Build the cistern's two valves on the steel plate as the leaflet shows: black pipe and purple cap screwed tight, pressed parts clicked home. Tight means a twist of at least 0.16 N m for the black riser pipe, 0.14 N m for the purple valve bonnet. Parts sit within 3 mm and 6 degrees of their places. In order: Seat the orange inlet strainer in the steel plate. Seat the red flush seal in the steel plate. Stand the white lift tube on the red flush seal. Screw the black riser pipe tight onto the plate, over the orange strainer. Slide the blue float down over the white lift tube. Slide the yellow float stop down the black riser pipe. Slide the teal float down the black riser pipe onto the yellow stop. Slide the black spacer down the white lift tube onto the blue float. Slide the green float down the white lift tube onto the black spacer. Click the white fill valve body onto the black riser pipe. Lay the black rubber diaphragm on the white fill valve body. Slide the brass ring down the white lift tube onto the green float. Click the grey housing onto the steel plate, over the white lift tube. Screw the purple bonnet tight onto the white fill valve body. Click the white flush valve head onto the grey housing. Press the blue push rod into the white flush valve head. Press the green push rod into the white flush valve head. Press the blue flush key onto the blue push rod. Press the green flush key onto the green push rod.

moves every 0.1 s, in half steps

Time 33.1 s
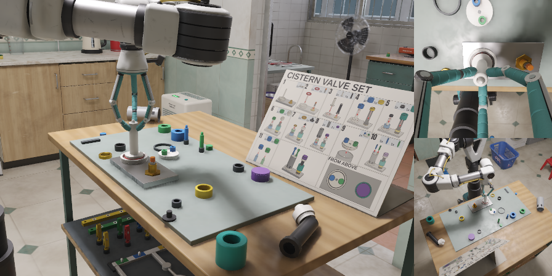C518 R452580511500600502511502401018t500482699i511506699m486508699e494512432

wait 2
Rt500508498i493493497m507495498
R497496500t500503499i497498499m502498499
R497494500t500499500i501500500m499500500
Rt500499500i501500500m499501500
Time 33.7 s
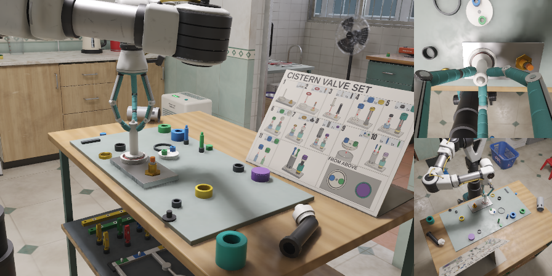C518 R452579511500600502511502401021t500481699i512507700m485508699e494513432

R497492500t500498500i502501500m499501500
R497488500t500498500i502501500m498501500
R497470500t500495500i506503500m495503500
R500452500t500489500i513507500m490506500
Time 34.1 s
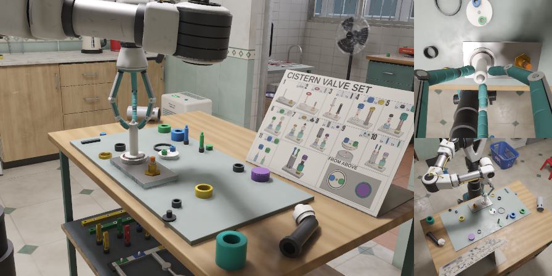C518 R452577511500600502511502401031t500476699i517509700m481511699e494512432

R510436490500504500500t500485500i516509500m487508500
R528434477497512500500t500484500i516510500m486508500
R558452451494522503500t500491500
R587478426493532504500t500497500m495503500e481482392
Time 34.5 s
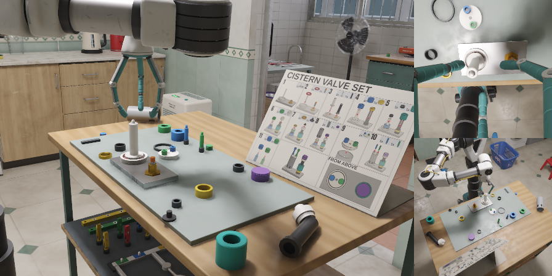C518 R458568506500600501504501400068t500459699i535520700m466520699e494508428

R610502407491538505500e470490369
R621514398490542504500e465496366
R624520395489544505500e460496378
R625522396487546504500
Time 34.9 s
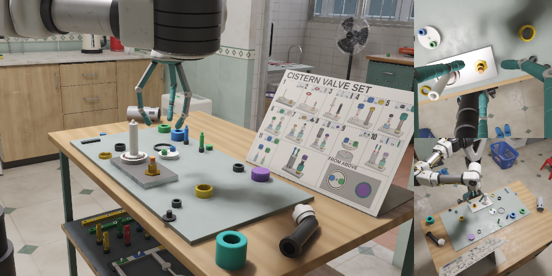C518 R477570490496600496480495402069t500459699i535520700m465520699e489507408

R625522396487546501500
R626524395487544501500
R625524394486544500500
R626524395486544500500
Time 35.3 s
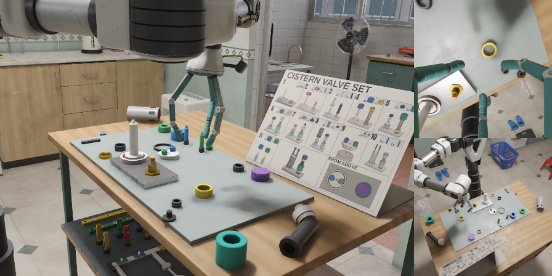C518 R498574473492599490457488411069t500459699i535520700m465520699e483506394

R626522395487544498500
R626522395486544497500
R625522394486544497500
R625522396486544497500
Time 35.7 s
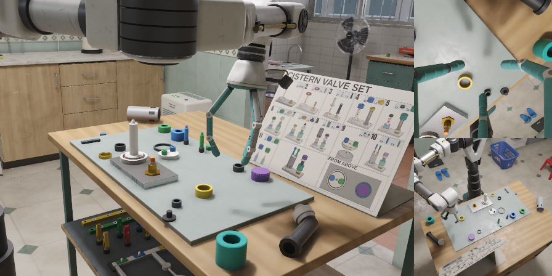C518 R519578455489598485436482425069t500459699i535520700m465520699e481506390

R625524396486544497500
R625524396485542495500e515504525
R622532399485540495500e519506535
R613540405483538494500e524506543
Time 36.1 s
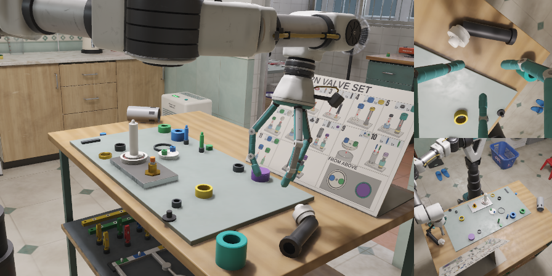C518 R539583438485597481420477444069t500459699i535520700m465520699e482507392

R593552421486532494500
R568558441489524494500
R542552466493514496500
R519540482
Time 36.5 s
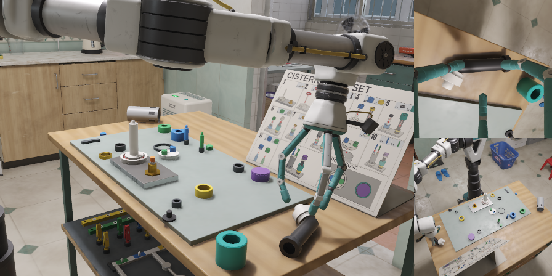C518 R551592428484596477413475457069t500459699i535520700m465520699e485509399

R506524495
hold
hold
hold
hold
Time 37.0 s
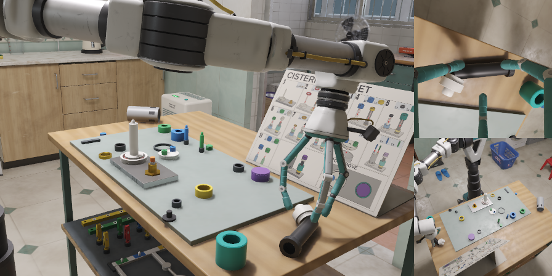C518 R551595428485596477413476457069t500459699i535520700m465520699e486510399

hold
hold
R496494501
hold
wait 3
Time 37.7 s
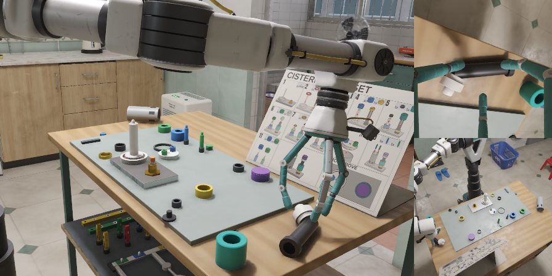C518 R551595428485596477413476457069t500459699i535520700m465520699e486510399

R500514503500502500500t500505500i495497500m504498500
R503532506
R504544504t500505500i495497500m504498500
R501542501t500505500i495497500m504498500
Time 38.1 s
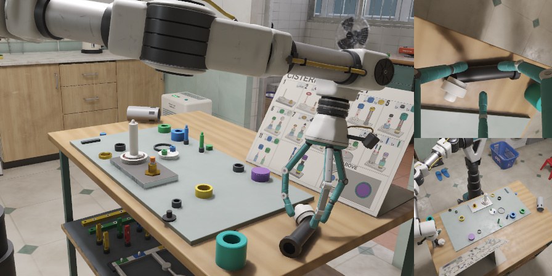C518 R552600429484596477413475458058t500465699i530517700m469518699e486512401

R496534498t500505500i495497500m504497500
R493526496t500505500i495497500m504497500
R493520496t500505500i495497500m504497500
R494514497t500505500i495497500m504498500
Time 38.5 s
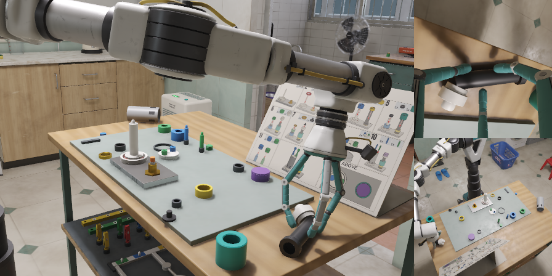C518 R552605428484596477413476458043t500472699i523513700m474514699e487513402

Rt500504500i495497500m504498500
R496502498t500504500i495497500m504498500
Rt500504500i495497500m504498500
Rt500500501i498499499m501500500
Rt500503499i494497498m507496498
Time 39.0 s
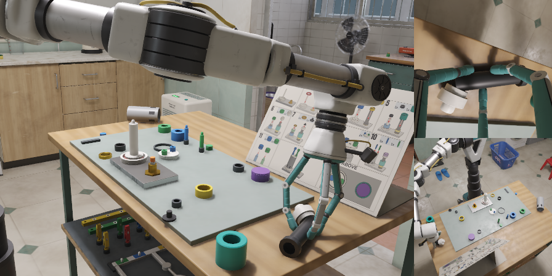C518 R552606428484596477412476458035t500476700i518510699m477513700e486514402

Rt500508497i489495496m512493496
Rt500506498i491496497m510495497
Rt500503499i494499498m508496498
R497496497i495500499
R496496493501498499500m509495498
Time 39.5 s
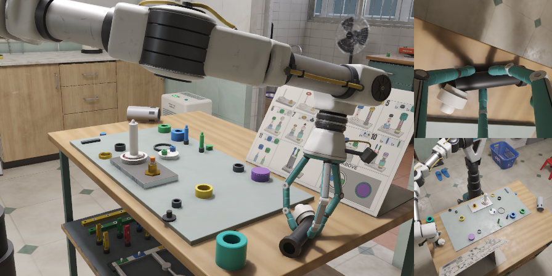C518 R552606428484596477412476458032t500478699i516508698m477513699e486514402

R496496487
R496494481
R498494477
R498490477
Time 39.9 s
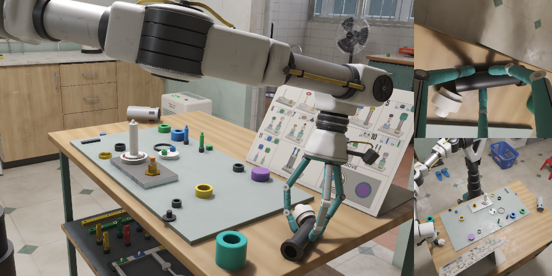C518 R552605425485596477413476457032t500478699i516508698m477513699e486513400

R496476484i494501499
R492454494504498502500
R480428516514490509500
R463410537529478519500
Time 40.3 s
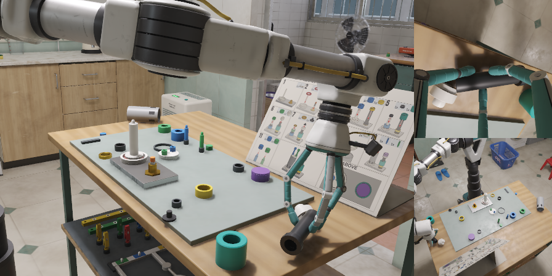C518 R551598425483597481415476454032t500478698i516508699m477513700e484512397

R444410563549464528500m510493497
R428422578565454535500i493500498m511493496
R416442592577448535500t500504499i491500498m512492496
R412458596585446532500m512493496
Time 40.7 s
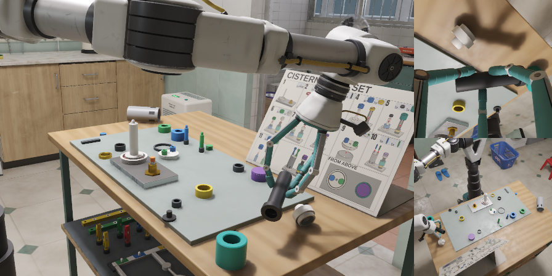C518 R539587439468594508433483427031t500478698i516508699m477512699e482510393

R411470600591446527500m511494497
R409478602595448523500
R409482602599452517500
R410486603600458513500
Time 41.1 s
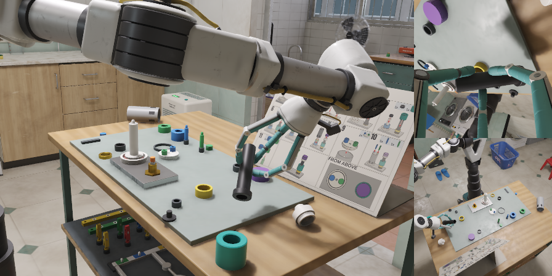C518 R523582458449576541458520411031t500478698i516508699m477513699e480513389

R409488605602462509500
R408492603603468505500
R413498598599476500500e496538501
R421506588591482500500
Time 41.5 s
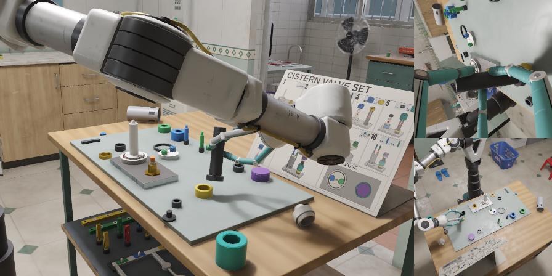C518 R508579476438545564473565429031t500478698i516508699m477513699e478518387

R435518572575490498500
R450532555555494497500t500502500i493501498m510494497
R468536533534498498500t500501500i495502499m509495498
R483532516
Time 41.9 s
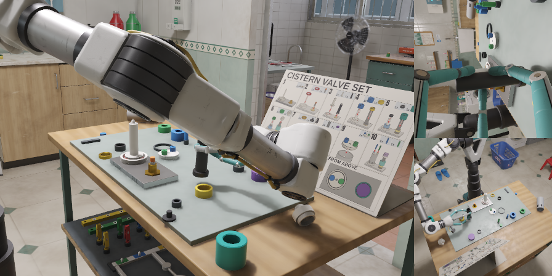C518 R501583485435525572476583450032t500478699i516509699m476513699e477524389

R491520505m510495497
Rt500503499i495497498m508496498
hold
hold
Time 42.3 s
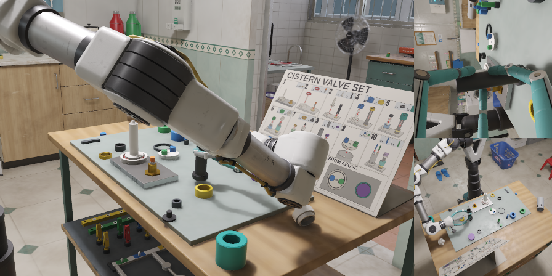C518 R501585485436524573476584451031t500479698i516507698m477513699e477526390

Ri495500499m508495498
Ri495501499
R496498501499500499500m508494498
R494500505496500496500
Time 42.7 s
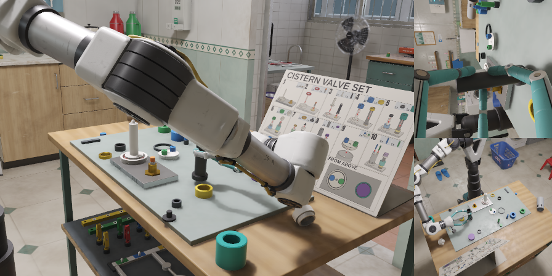C518 R500585485436524573476584451031t500479698i515507698m477513699e477526390

R491500508492500491500i494501499
R490500510489500491500m508494498
R491502508489500491500
R491506505
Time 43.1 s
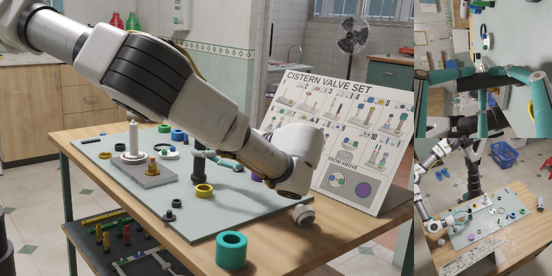C518 R499586487437531571480582447031t500479698i515508698m476513700e477525389

R496508504
R496510501
R497510500
R497510500
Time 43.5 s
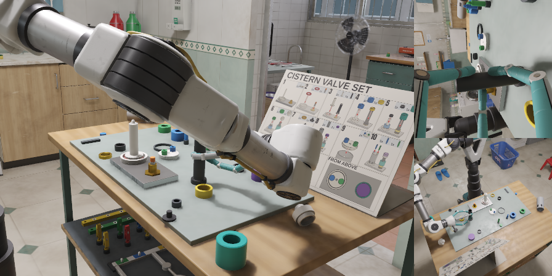C518 R499588487437532571481582446031t500479698i515508698m476513700e477525389

R497508500i495502499
Ri497499499m509497498
Ri496499499m511497498
R496496501t500504499i495499499m512496497
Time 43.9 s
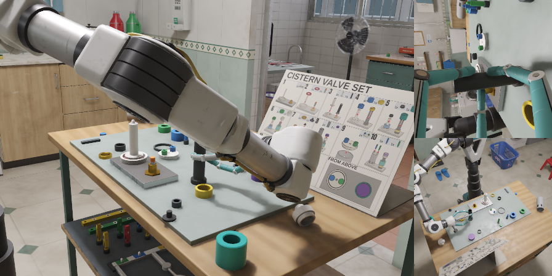C518 R499589487437532571480582446030t500479698i513506698m475511700e477526389

hold
hold
hold
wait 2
Rt500501500i497500500m506498499
